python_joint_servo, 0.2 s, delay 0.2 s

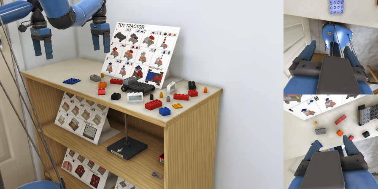R joints -33 23 80 0 -103 33, 496 53 171, 1 -1 -100, 1 -100 1, 79. L joints -15 -28 133 0 -105 20, 254 169 166, 0 0 -100, 9 -100 0, 94. Torso joints 815. Base. Camera -235 -1111 458, 60 71 -36, 76 -65 -3
right.servo_j([-0.577, 0.404, 1.390, -0.008, -1.791, 0.567])
right.gripper.move(0.079)
left.servo_j([-0.262, -0.486, 2.324, 0.000, -1.838, 0.350])
left.gripper.move(0.094)
torso.move(0.815)
base.move(0.000, 0.000, 0.000)

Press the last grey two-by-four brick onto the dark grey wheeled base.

right.servo_j([-0.683, 0.484, 1.207, 0.003, -1.688, 0.735])
left.servo_j([-0.265, -0.485, 2.324, 0.000, -1.838, 0.354])
